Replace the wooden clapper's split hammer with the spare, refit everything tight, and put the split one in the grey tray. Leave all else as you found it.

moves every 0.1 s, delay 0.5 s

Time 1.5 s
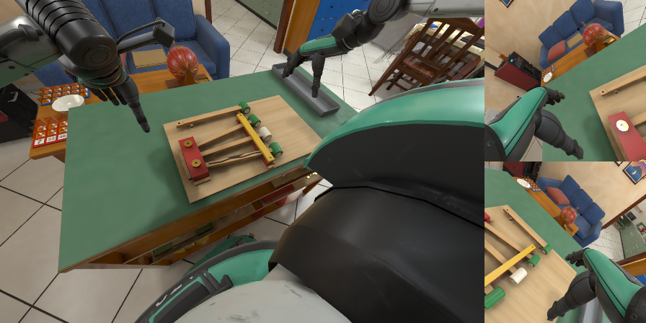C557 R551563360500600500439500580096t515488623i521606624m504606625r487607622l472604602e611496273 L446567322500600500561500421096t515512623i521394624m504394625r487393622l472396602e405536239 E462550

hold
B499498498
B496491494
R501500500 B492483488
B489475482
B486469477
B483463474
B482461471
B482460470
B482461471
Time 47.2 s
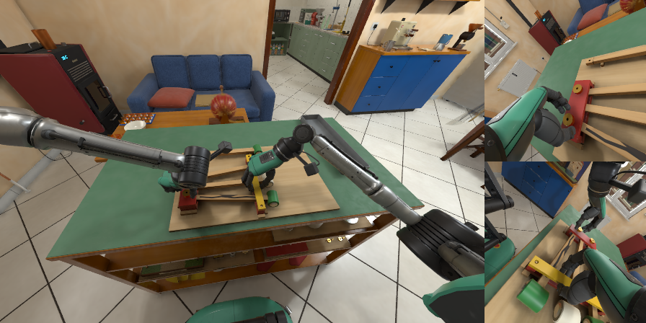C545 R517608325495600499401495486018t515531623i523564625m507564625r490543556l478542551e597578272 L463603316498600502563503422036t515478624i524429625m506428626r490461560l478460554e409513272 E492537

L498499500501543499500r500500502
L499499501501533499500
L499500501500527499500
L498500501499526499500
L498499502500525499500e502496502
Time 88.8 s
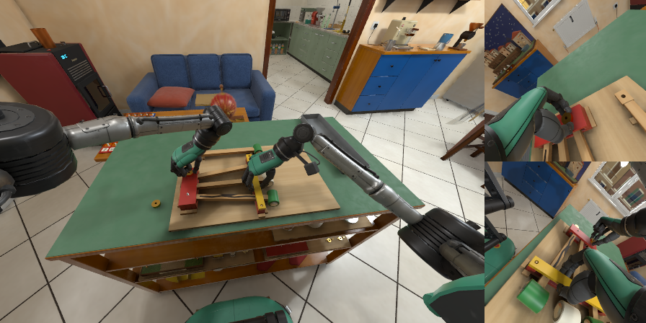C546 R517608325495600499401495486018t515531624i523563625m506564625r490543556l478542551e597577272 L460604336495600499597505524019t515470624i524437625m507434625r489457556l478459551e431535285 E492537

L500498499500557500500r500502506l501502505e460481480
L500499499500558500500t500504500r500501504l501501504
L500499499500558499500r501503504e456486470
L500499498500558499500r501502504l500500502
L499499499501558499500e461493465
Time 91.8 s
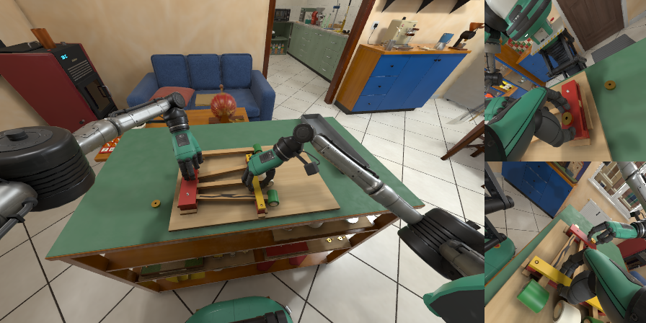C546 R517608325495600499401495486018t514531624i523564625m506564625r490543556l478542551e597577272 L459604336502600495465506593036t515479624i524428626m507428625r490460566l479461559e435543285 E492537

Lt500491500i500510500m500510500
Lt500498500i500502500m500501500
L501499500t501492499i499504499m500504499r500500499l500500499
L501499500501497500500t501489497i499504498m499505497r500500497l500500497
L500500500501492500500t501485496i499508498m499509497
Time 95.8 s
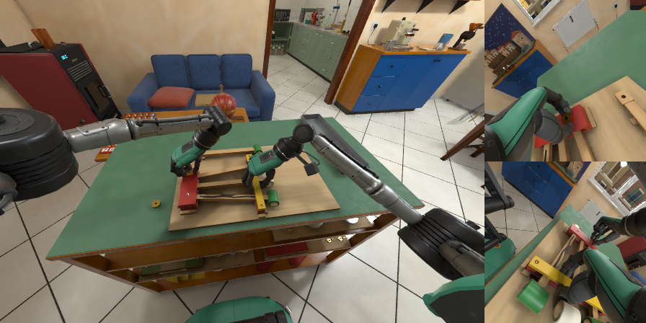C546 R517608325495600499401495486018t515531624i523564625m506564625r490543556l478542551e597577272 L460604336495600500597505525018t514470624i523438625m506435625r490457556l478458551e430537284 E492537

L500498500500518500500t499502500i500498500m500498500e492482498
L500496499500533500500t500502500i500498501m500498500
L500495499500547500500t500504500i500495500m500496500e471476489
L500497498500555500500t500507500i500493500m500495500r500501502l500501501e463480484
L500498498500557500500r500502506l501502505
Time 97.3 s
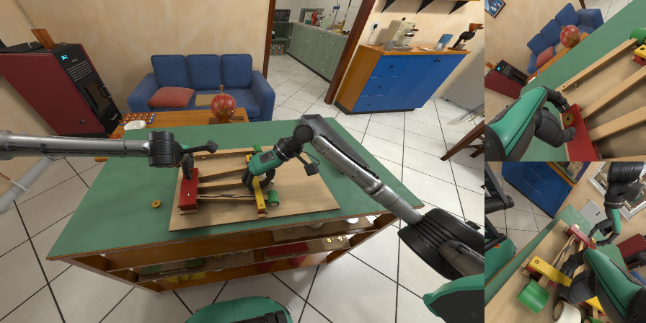C545 R517608325495600499401495486018t515531624i523564625m506564625r490543556l478542551e597578272 L460603336500600503502503400036t514479624i523428625m506428625r490460565l479461559e395522263 E492537

L499499502500526500500e493524497
L499500501500530500500e493540499
L498500500500535500500e498544502
L498501500500539500500e506541508
L499500501500545500500
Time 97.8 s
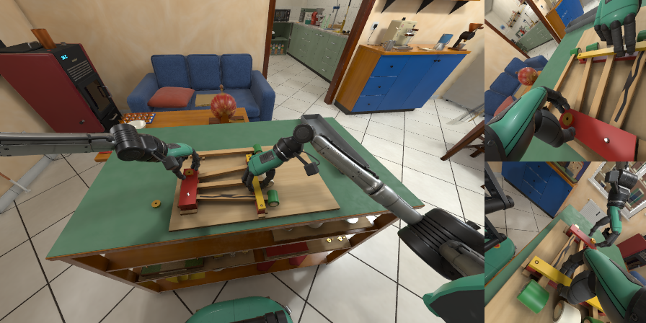C546 R517608325495600499401495486018t514531624i523564625m506564626r490543556l478542551e597578272 L460603336502600502436503423036t515479624i523428625m506428625r490460566l479460560e392520259 E492537

L500501501500552500500
L500500501500556500500
L500500501499558500500
L501501501499558501500e562498540
L501502501500557501500
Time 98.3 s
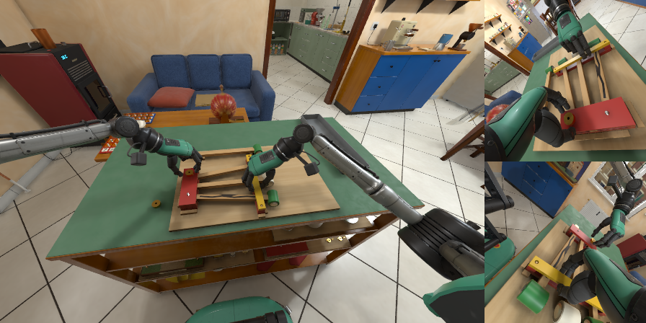C546 R517608325495600499401495486018t514531624i523564625m506564626r490543556l478542551e598578272 L459603336503600500405503470036t515479624i523428625m506428625r490460566l479460560e394540262 E492537

L500501502500548502500
L500502501500536502500
L499501501500520502500
L499500500500508502500
hold
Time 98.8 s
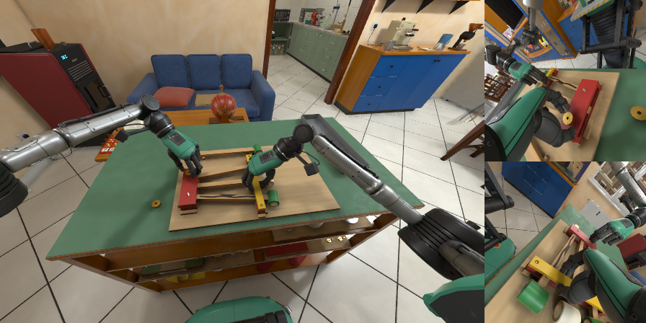C546 R517608325495600499401495486018t514531624i523564625m506564626r490543556l478542551e597577272 L459603336503600497424505565036t515479624i523428625m506428625r490460566l479460560e420543281 E492537

hold
L500499500501500502500t500499500m500501500
Lt500493500i500506500m500507500
Lt500492500i500508500m500508500
Lt500496500i500502500m500502500l500500499
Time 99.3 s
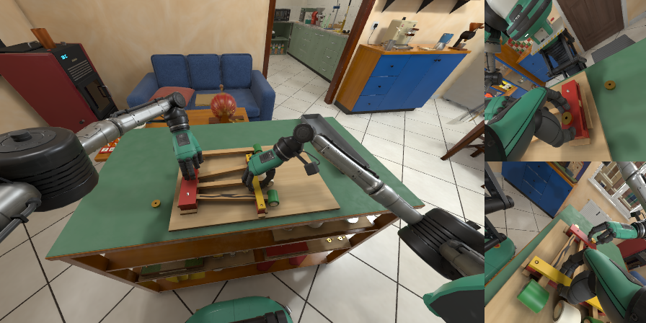C546 R517608325495600499401495486018t514531624i523564625m506564626r490543556l478542551e597577272 L459604336502600495459505591036t515479624i523428625m506428625r490460566l479460560e433543285 E492537

L499500500500497500500t500501500i500501500m501500500l500501500
L499500500500492500500t500497500i500504500m500500499e492497498
L500500500500482500500i500504500m500501500
L500499500501471500500i500504500
L499500499501459499500i500501500m500501500
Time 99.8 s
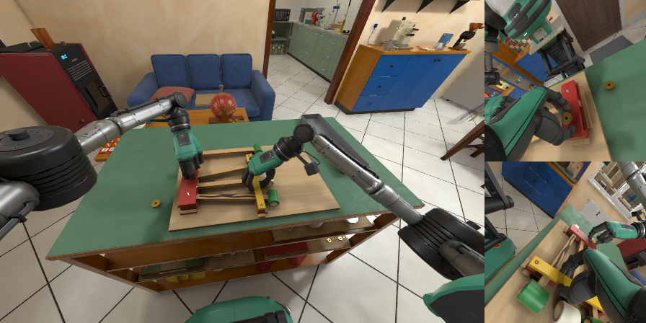C546 R517608325495600499401495486018t514531624i523564625m506564626r490543556l478542551e597577272 L459604336500600496460504591024t515472624i524434625m506433625r490460566l479460559e433543285 E492537

L499500499501450499500t501493498i499504499m500504499r500500498l500499498e441499473
L500499499501445499500t502487496i499507498m500506498r500500497l501500497
L500499499501444499500t501487496i499508497m499507497l501500497e446494462
L500499499501444499500t501487496i499509497m499508497r500500497l501500497
L501498500501445499500r500500497e463486465
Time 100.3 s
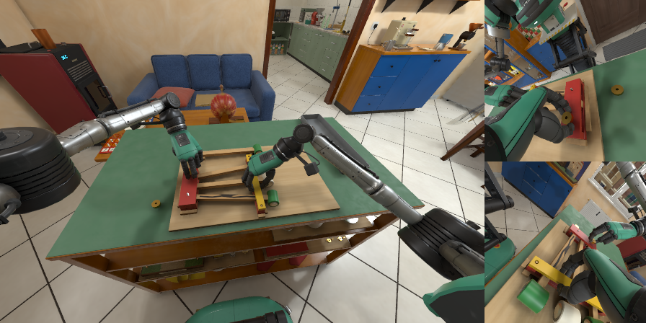C546 R517608325495600499401495486018t514531624i523564625m506564626r490543556l478542551e597578272 L459604336500600496433503574022t515471624i524435626m506433625r490460566l479461560e419543280 E492537

L501498500501452499500l500500498e475479475
L501498501501460498500i498507498r500500497l500500498
Rt502511497 L501498501501464499500e492476490
L501498500501466499500t501486496r499499497l500499498
L501498500500468499500e497490495
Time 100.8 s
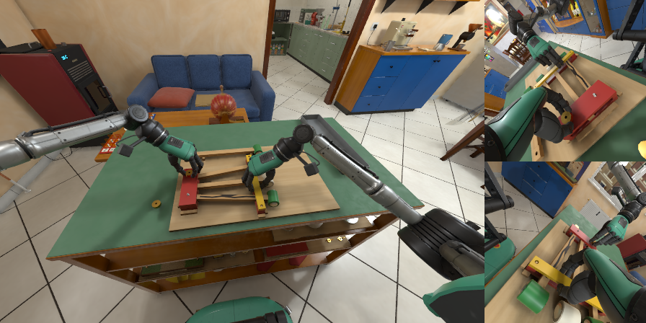C545 R517608325495600499401495486018t514531624i523564625m506564626r490543556l478542551e597578272 L459605336502600499401501485018t515468624i524437625m506434625r491460562l479461556e394539263 E492537

L501499501500468500500
L501499501500465500500r500499499l500499499
L501499501500460500500
L500499501501455500500
L500499501501450501500r500499499l500499499e519506523
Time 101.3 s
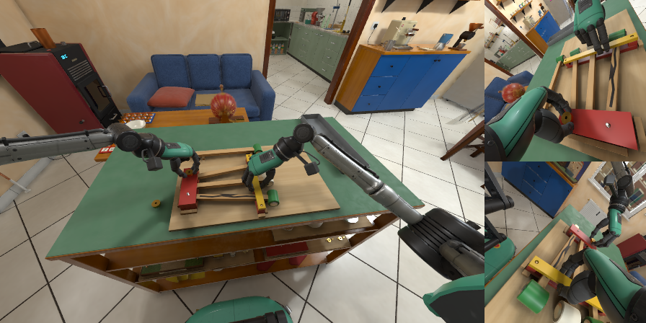C546 R517608325495600499401495486018t515531624i523564625m506564626r490543556l478542551e597577272 L460605335503600501434503424018t515469624i524437625m506435625r490460558l479460553e389529257 E492537

L500499502500446501500
L500499502500444501500e536505534
L500499502500443501500
L499499501500443501500e544510530
L499499501499444501500
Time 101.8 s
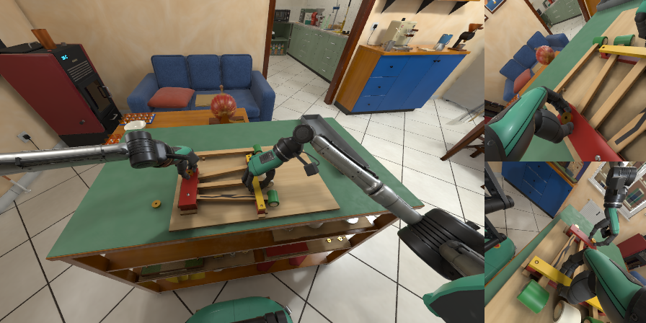C546 R517608325495600499401495486018t515531624i523564625m506564626r490543556l478542551e597578272 L460605336501600503499503400018t515469624i524437625m506435625r490459557l478459551e394533263 E492537

L499500500499444501500e545504523
L499500500499445501500e545491520
L500499500499454501500e538486514
L500499500499466500500e527492508
L500499499499481500500
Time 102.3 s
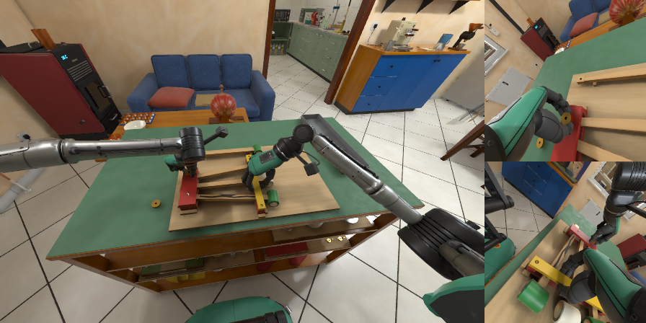C546 R517608325495600499401495486018t515531624i523564625m506564626r490543556l478542551e597578272 L460605336498600503584503446018t514470624i524438625m506435625r490458556l478458551e414538278 E492537

Lt502488497i499504499m500506498r500499500
Lt502490497i499503499m500504498
hold
Lm500505498
Lt502491498i499505499
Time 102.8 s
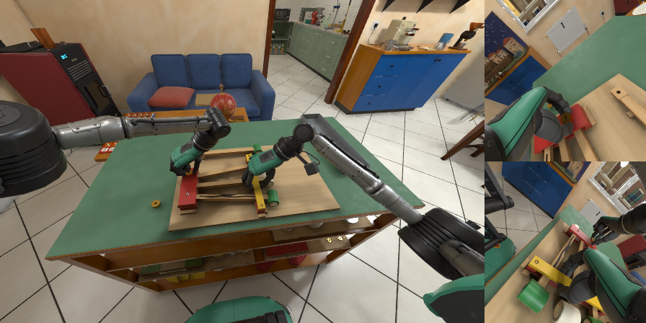C546 R517608325495600499401495486018t515531624i523564625m506564626r490543556l478542551e597577272 L460604337496600500597504523018t514469624i524438625m506435625r490458556l478458551e430534284 E492537

hold
L499499499
hold
L500499499
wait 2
L499499499t501491498i500504499m500504499
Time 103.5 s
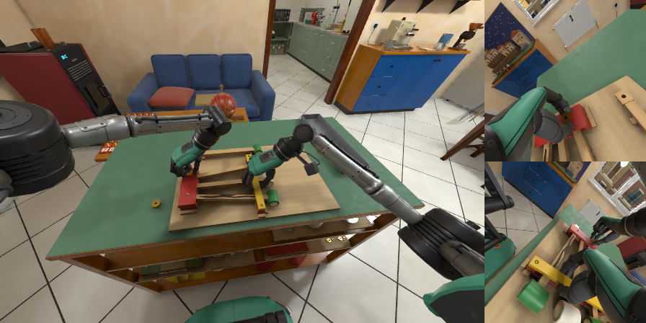C546 R517608325495600499401495486018t515531624i523564625m506564626r490543556l478542551e597577272 L460604336496600499597504525019t515469624i523437625m506434625r490457556l478458551e430534285 E492537

L499499499501502500500t500496499i500501499m500502499
L499497499501510500500t500501500i500499500m500499500e493492498
L500496499500521500500t500501500e491481497
L500495499500537500500t500501500i500498500m500498500e481476493
L500496499500550500500t500501500i500497500m500497500e469476487
L500497498500557500500t499504500i500495500m500495500e461482482
L500498498500559500500t500507499i500493500m500494500r500501502l500501501
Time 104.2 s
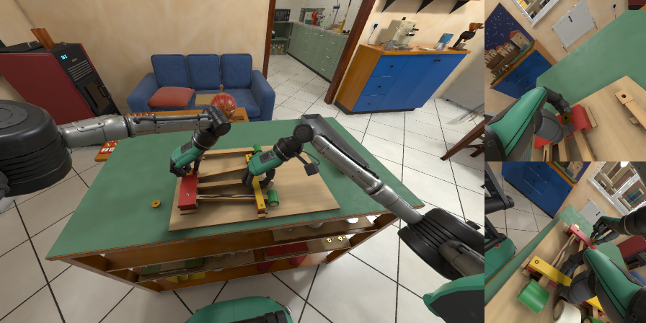C546 R517608325495600499401495486018t515531624i523564625m506564626r490543556l478542551e597577272 L459604336496600500598504519021t515471624i524437625m506434625r490457556l478458551e429533284 E492537

L500499499500560500500t500506500m500497500r500502506l501502505
L500499499500560500500t500503500r500501504l500502504e457492469
L500499499500559499500r500501503l501501506
L500499499500558499500r500502504e465496467
Rt501511497i500495499m500495498 L499499499501550499500l501500504
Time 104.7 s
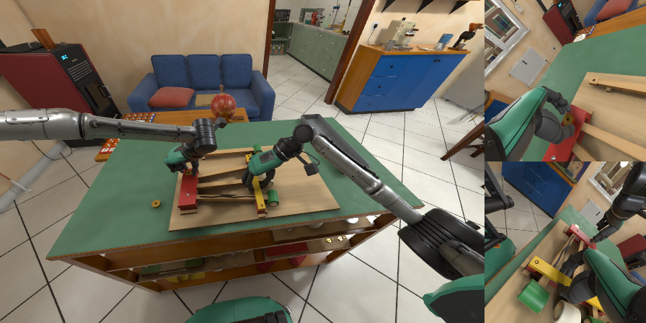C546 R517608325495600499401495486018t515531624i523564625m506564626r490543556l478542551e597578272 L459603336497600502578503437031t515476624i524431625m506429625r490457556l478458551e413523277 E492537

L499498499501542499500r500500502
Re500500500 L500499500500537499500r500500502e495490491
L500499501500533499500r500499501
L499498503501528499500r500500501
L498499503501525499500e492518496
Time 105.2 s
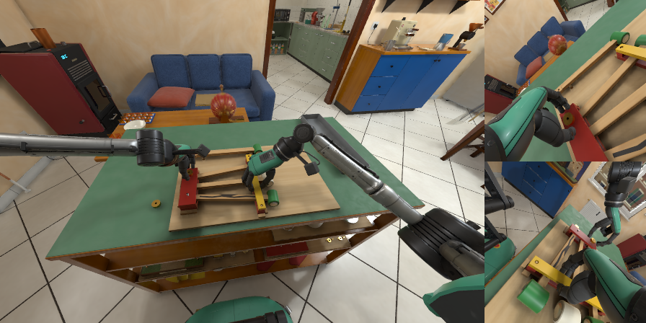C546 R517608325495600499401495486018t515531624i524564625m506564626r490543556l478542551e598577272 L460603335500600502486502401037t515479624i524428625m506428625r490461564l479461559e394520262 E492537

L498500502500525500500e489535496
L498500500500528500500e491542497
L499499500500534500500e498544502
L499501500500540500500
L499500501500547500500
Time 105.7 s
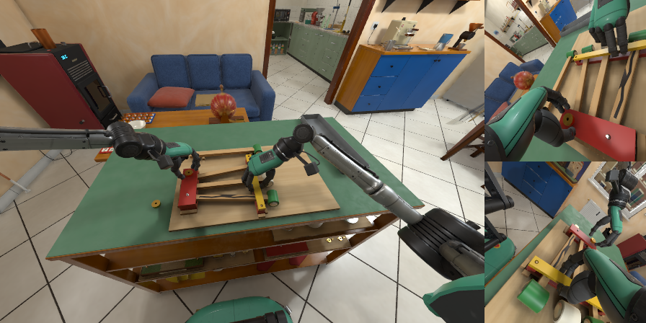C546 R517608325495600499401495486018t515532624i524564626m506564626r490543556l478542551e597577272 L460603335502600502434503425036t515479624i524428625m506428625r491460566l479460560e392519259 E492537

L500499501500553500500
L500501501500558500500
L500502501500560500500
L501503501499554501500e558502535
L501503500499541502500
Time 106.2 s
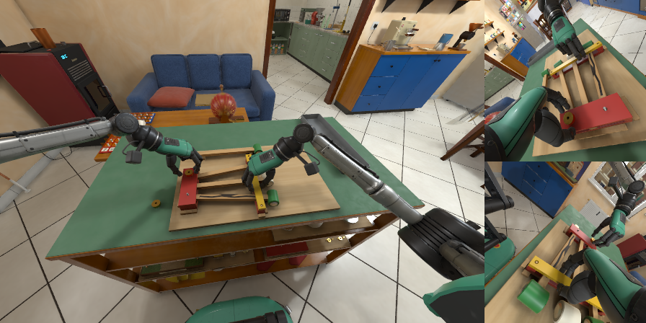C546 R517608325495600499401495486018t515531624i524564625m506564626r490543556l478542551e598577272 L459603335503600499402502480036t515479624i524428625m506428625r491460566l479460560e394538263 E492537

L500501500500527502500e534495516
L499501500500513502500
hold
hold
hold
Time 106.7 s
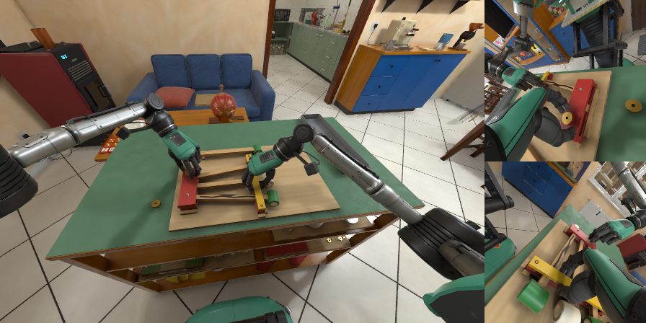C546 R517608325495600499401495486018t515532624i524564626m506564626r490543556l478542551e597577272 L459604336503600496427505568036t515479624i524428625m506428625r491460566l479460560e418543280 E492537

hold
hold
L500500501
hold
hold
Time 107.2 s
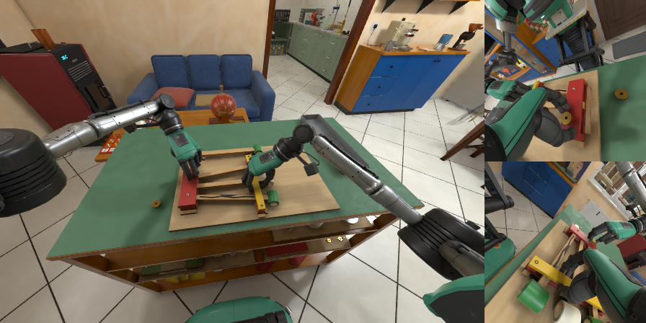C546 R517608325495600499401495486018t515532624i524564626m506564626r490543556l478542551e597578272 L459604336501600496435504576036t515479624i524428625m506428625r491460566l479460560e423542282 E492537

hold
L500500499500500499500t500495500i500505500m500504500
Lt500489500i500510500m500510500
Lt500497500i500501500m500501500
L501500500501499500500t501492498i499503499m500503499r500499499l500500498
L500500500501497500500t501488497i499505499m500505498r500500497
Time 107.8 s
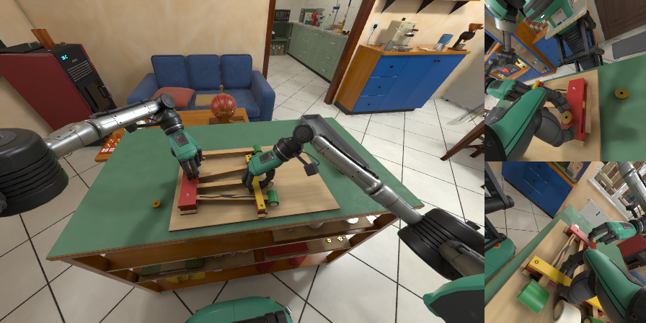C546 R517608325495600499401495486018t515532624i524564626m506564626r490543556l478542551e597578272 L459604336501600496435504576036t515479624i524428625m506428625r491460566l479460560e423542282 E492537

L500499499500493499500t501486496i499508498m500508498l500500497
L500499499500482499500t501487496r500500497
L500499499500471500500t502486496r500500497l501500498e466498484
L501499499500458500500l501499498
L501499499500448499500i499506499r500500497l501499498e448495466
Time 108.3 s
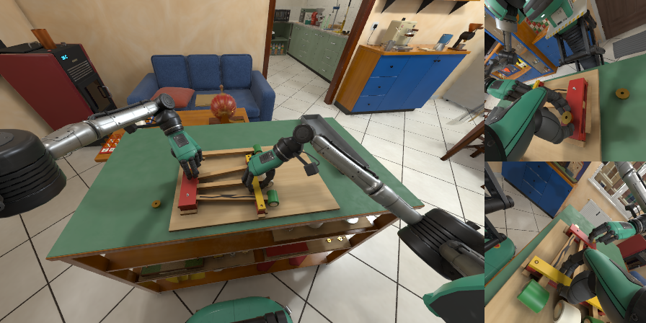C546 R517608325495600499401495486018t515532624i524564626m506564626r490543556l478542551e597578272 L459605336502600497434504575021t515470624i523434625m506434624r491460564l479460558e422542281 E492537

L501499499501443499500l500500498
L501499499501444499500r499500497l500500498
L501499499501451499500e472483472
L502499500500458499500r500499498l500499498e483475481
L502499500500462499500
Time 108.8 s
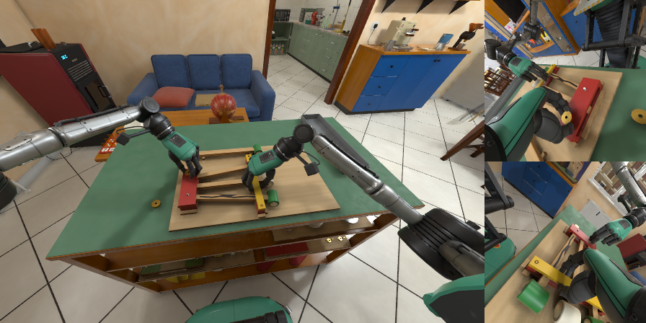C546 R517608325495600499401495486018t515532624i524564626m506564626r490543556l478542551e597577272 L459605336503600498403503524019t515470624i523435625m506435624r491460560l479460555e403541271 E492537

L502499500501465499500
L502499499500468499500r499498499l500499499
L501499499500470500500e500492499
L501499500500469500500
Rt502510497i499494498 L501500500500464500500
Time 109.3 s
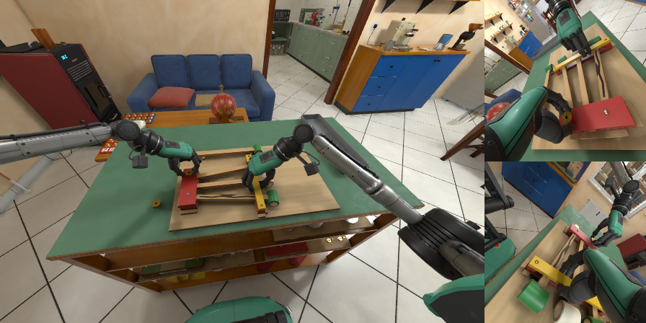C546 R517608325495600499401495486018t515532624i524564626m506564626r490543556l478542551e597577272 L459605335503600501418503442019t515470624i523436625m506435625r490459557l479459552e390532258 E492537

L501499501500460501500
L501499501500455501500
L500499502500448501500t504487496m500507497r500499500e525505528
L500499502500443501500
L500499502500442502500e542506537
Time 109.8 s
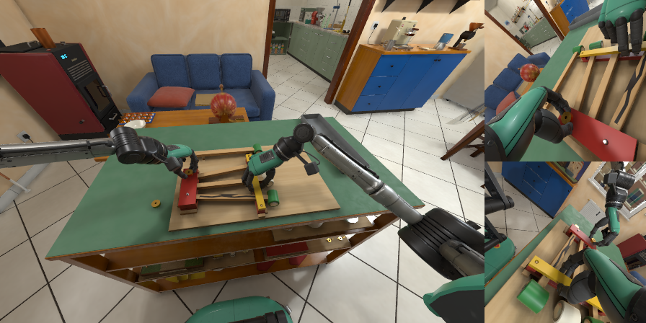C546 R517608325495600499401495486018t515531624i524564625m506564626r490543556l478542551e597577272 L460604335502600502464503407019t514469624i523436625m506434625r490458556l478458551e389528257 E492537

L500500502500442502500
L499499501500441501500e546513530
L499499501499441501500
L499500500498442501500e547505522
L499500500498447501500t502485496m499504499e543493517
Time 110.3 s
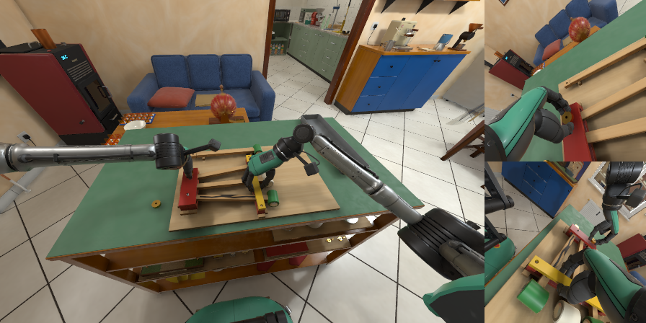C546 R517608325495600499401495486018t515531624i524564625m506564625r490543556l478542551e597578272 L460605336499600503553503415020t515470624i523435625m507435624r490457556l478458551e402532271 E492537

L499499500499458501500e533494511
L499498500499473501500
L499498499499487500500
L499497499
L499498499
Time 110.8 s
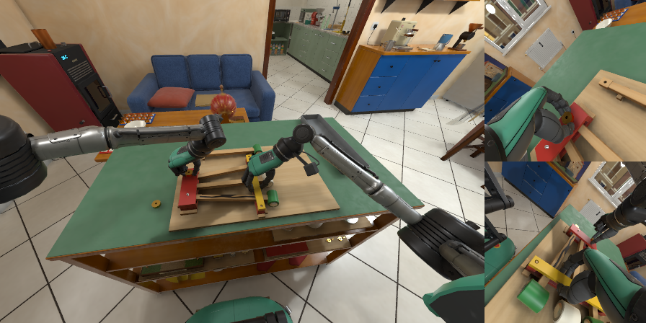C546 R517608325495600499401495486018t515531624i524564625m506564625r490543556l478542551e597578272 L459605336496600501600504500019t516470624i523436625m506436624r490457556l478458551e425535283 E492537

hold
Lt500486496i499507498
hold
hold
hold
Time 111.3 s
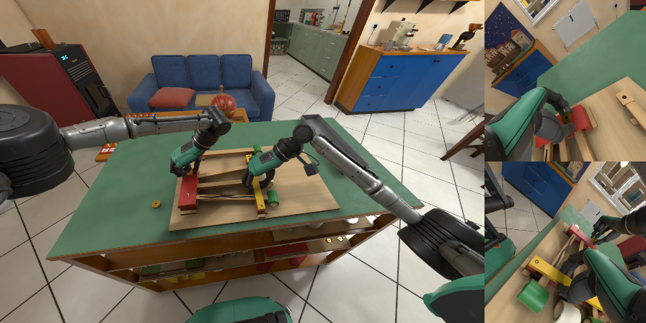C545 R517608325495600499401495486018t515531624i524564625m506564625r490543556l478542551e597578272 L459604336496600500597504525019t516469624i523435625m506436625r490457556l478458551e429535284 E492537

hold
L501500498
hold
hold
hold
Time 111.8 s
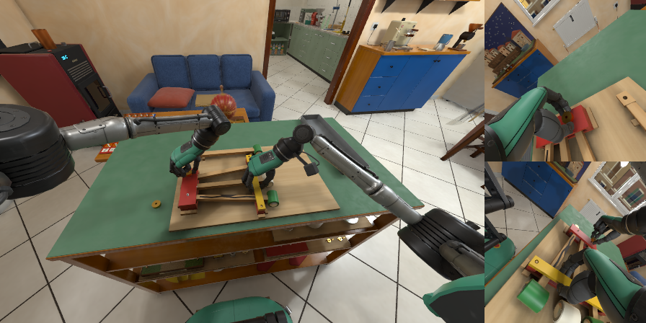C545 R517608325495600499401495486018t515531624i524564625m506564625r490543556l478542551e597578272 L459604336496600499597504525019t516469624i523435625m506435625r490457556l478458551e430535284 E492537

L499493500500502500500t500488496
L498487499500506500500e494486499
L493485499500518500500t500490497i500507498e484479495
L488487497500530500500i500506498m501504499e473477490
L483489496500542500500
L481492495500550500500t501490497
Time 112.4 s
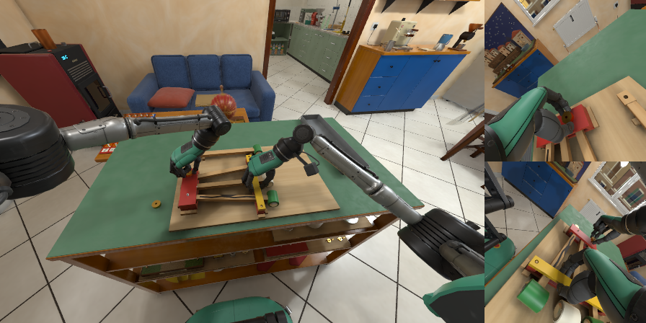C546 R517608325495600499401495486018t515531624i524564625m506564625r490543556l478542551e597578272 L459603336496600499597504524019t515469624i523435625m506435625r490457556l478458551e429535284 E492537

L480495495501553500500e448483467
L479498494501554501500t501491498i499505499e446488459
L479499494500554501500e448494453
L479499495500554500500e451500447
L480500495500552500500e457506446
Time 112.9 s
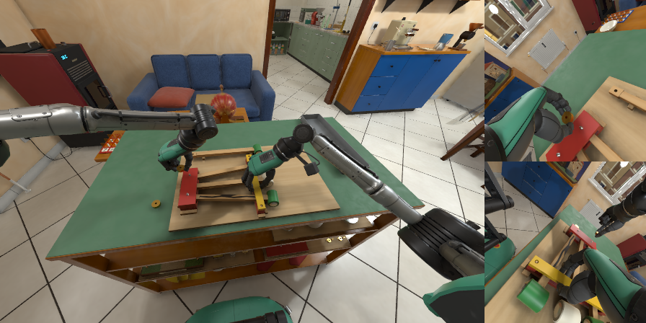C546 R517608325495600499401495486018t515531624i524564625m506564625r490543556l478542551e597577272 L453597335496600501594504465020t515469624i524435625m507435625r490457556l478458551e413524277 E492537

L480502495500550500500e467508451
L482510496500545499500e477512461
L484518498500539499500
L485527498500534499500
L486531499500529499500e497515497
